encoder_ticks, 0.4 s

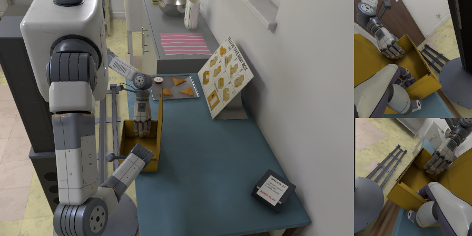R joints -1 46 -59 116 43 -42 -35, 223 -93 819, 0 0 -100, 9 100 0, 4, tips 16 38 123, 20 56 125, 5 57 124, -13 57 121, -27 56 109. L joints -12 40 -35 114 59 -60 -66, 239 120 831, -1 -3 -100, 10 99 -3, 37, tips 15 -23 124, 21 -73 125, 4 -75 125, -13 -72 122, -28 -90 109. Torso joints 864. Base. Camera 196 -827 1761, 17 73 -67, 99 -15 8
2037,2577,1380,3364,2541,1570,1644,4,16,38,123,20,56,125,5,57,124,-13,57,121,-27,56,109,1915,2500,1645,3344,2719,1370,1298,37,15,-23,124,21,-73,125,4,-75,125,-13,-72,122,-28,-90,109,864,0,0,2048

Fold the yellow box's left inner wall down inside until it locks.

2036,2576,1381,3363,2540,1570,1645,0,16,63,112,21,42,119,4,48,119,-12,56,121,-26,55,109,1917,2500,1641,3336,2703,1368,1302,28,15,-27,124,21,-67,125,4,-71,125,-13,-71,122,-28,-90,109,864,0,0,2048
